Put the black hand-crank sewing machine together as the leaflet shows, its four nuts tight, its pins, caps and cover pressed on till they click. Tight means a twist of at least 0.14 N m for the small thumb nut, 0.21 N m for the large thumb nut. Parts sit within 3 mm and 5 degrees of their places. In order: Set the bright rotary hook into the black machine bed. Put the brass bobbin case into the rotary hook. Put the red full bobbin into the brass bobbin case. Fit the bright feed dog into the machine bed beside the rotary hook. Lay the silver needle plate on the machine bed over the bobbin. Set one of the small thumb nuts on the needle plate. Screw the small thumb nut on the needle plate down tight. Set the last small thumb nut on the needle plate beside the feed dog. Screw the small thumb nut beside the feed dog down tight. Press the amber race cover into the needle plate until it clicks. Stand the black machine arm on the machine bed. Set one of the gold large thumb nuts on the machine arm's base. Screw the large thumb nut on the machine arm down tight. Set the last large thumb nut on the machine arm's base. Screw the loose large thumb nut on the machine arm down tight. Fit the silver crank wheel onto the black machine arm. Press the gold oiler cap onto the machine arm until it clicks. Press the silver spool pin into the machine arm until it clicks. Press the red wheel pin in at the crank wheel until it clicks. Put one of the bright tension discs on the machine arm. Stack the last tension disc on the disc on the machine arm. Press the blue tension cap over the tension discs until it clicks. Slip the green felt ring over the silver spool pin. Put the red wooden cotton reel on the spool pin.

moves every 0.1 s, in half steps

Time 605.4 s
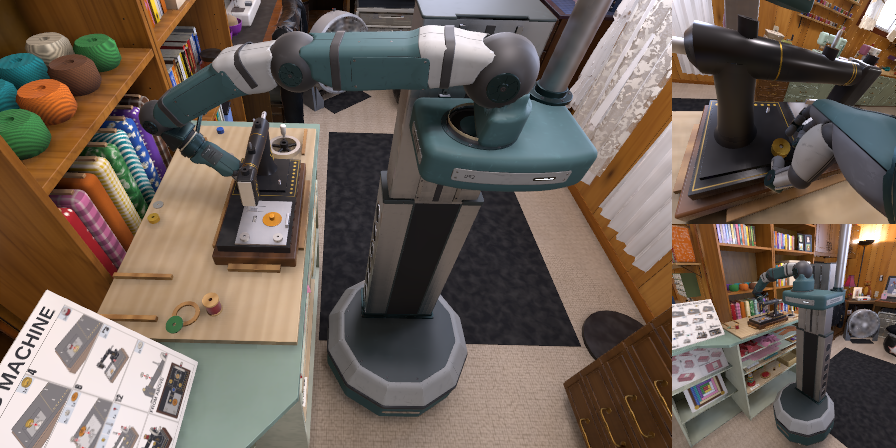C549 R444660431527591532577499437024t516520606i517574608m506543574e485577417

R474480507506502514500
R468484505508504518500
R466492501515510520500
R466498497519516521500
R468504495519520521500
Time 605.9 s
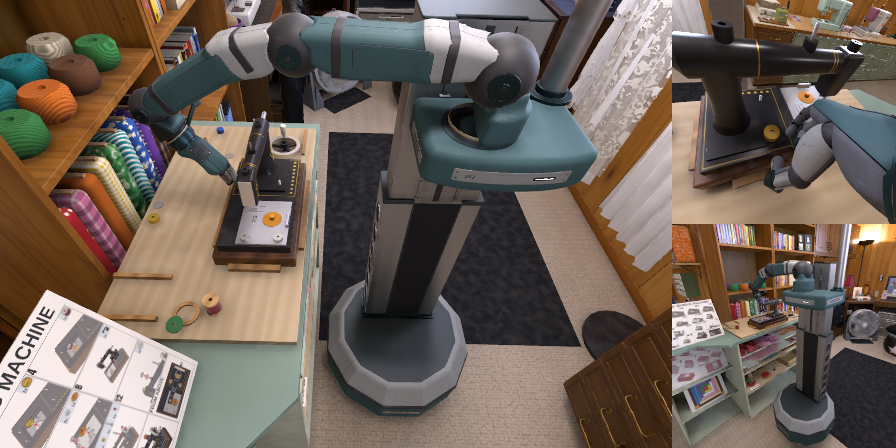C549 R435657430515590541570520431024t516520607i517574608m506543574e484569416

R468508495519522521500
R468510493519522521500
R470510493517524522500
R472510491515524522500
R472512491515526522500
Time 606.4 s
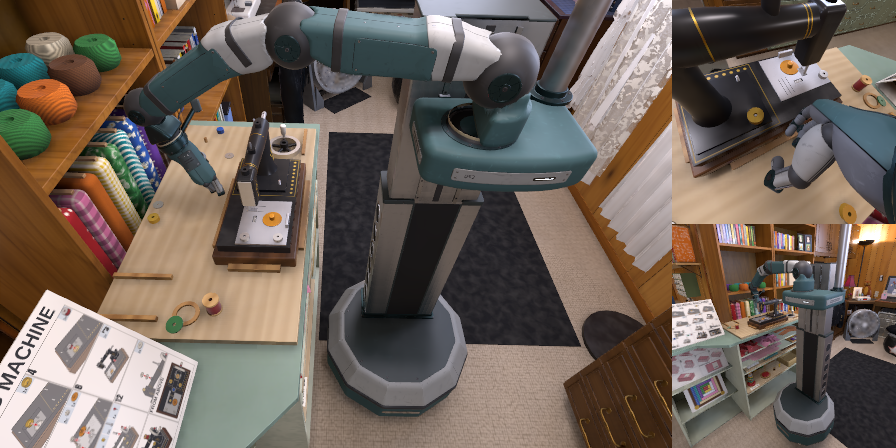C549 R427659428509585552548542423024t516520607i517574608m506543574e484564413

R472512491513526522500
R472512491511526522500
R470510491509528524500
R472510491509528522500
R472510489507528522500
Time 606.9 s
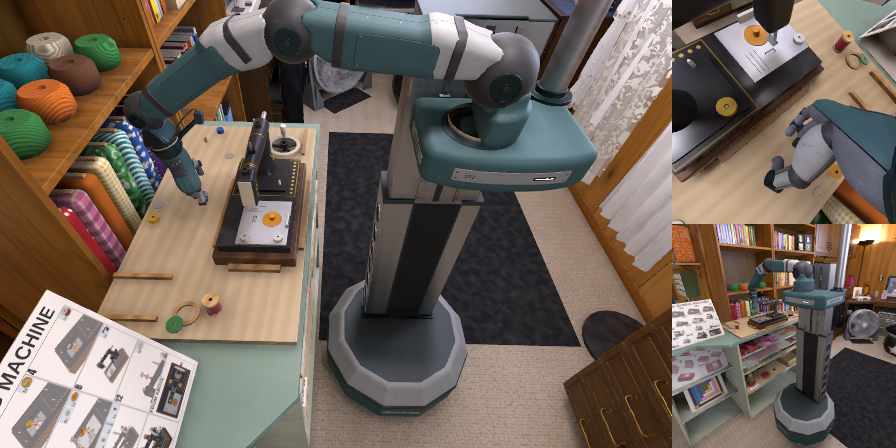C549 R420661426507580559519557420024t516520607i517574608m506543574e484561411

R472512489505528522500
R470512491503528524500
R472510491503528524500
R472510491501528522500
R472510493499528522500
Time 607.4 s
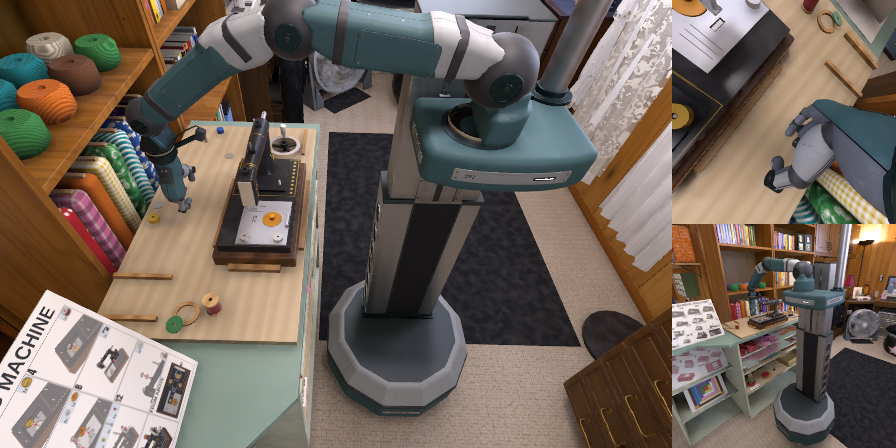C549 R412664423507579561486561422024t516520607i517574608m506543574e484559410

R474512495499528522500
R472510495497528524500
R472510497495528524500
R474510497495528524500
R474508499493528522500
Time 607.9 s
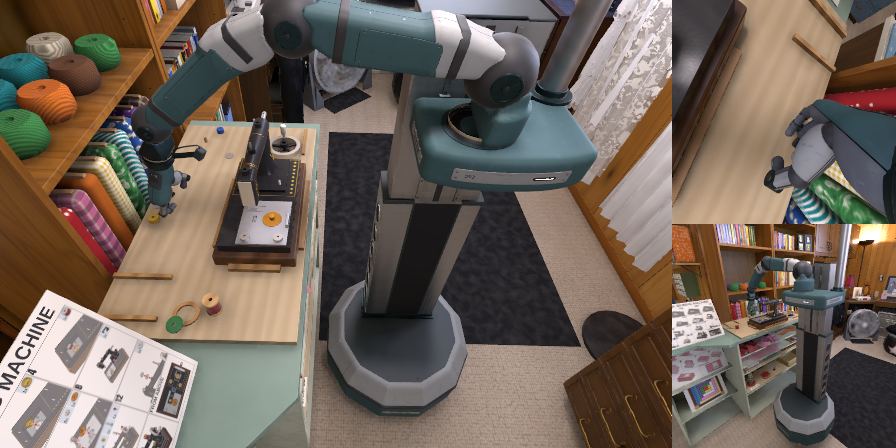C549 R405666420506582557454553429024t516520607i517574608m506543574e485557408

R474508499491528522500
R474510501491526522500
R474510503491526524500
R474510505489526524500
R474508505487526524500
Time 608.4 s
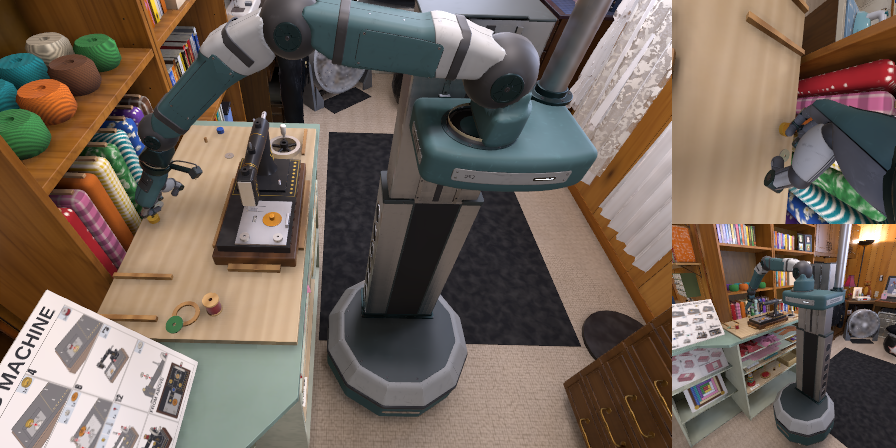C549 R398668417503586550428537441024t516520607i517574608m506543574e484558408

R476510505487524522500
R476510507487524522500
R474512507485524524500
R476512509485524524500
R478512509485522522500
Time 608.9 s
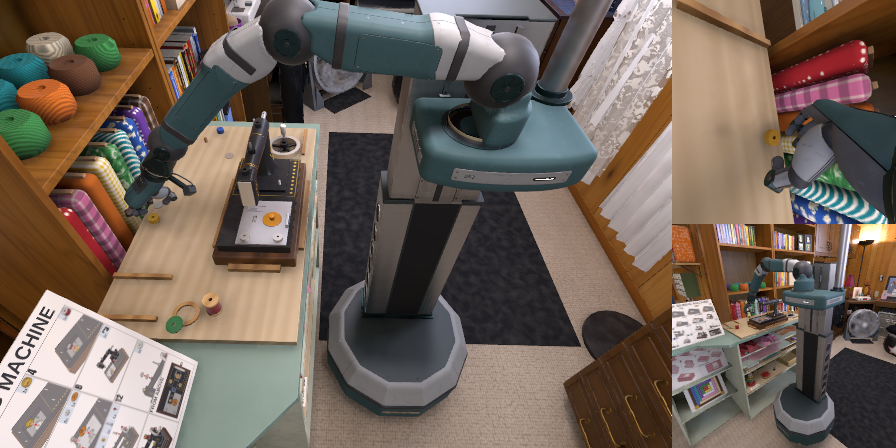C549 R391671414495592540411514456024t516520607i517574608m506543574e484560407

R478512509485520520500
R482514510485516518500
R486516512488512516500
R490518514490508512500
R494518514494504506500
